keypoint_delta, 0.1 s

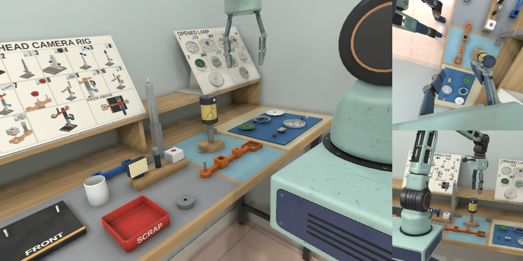R 135 68 746, 0 100 -1, -97 0 26, 77. Base. Camera 1227, -3 35 94, 100 9 0

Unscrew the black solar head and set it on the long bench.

R483508511483500468515500534 B500500500
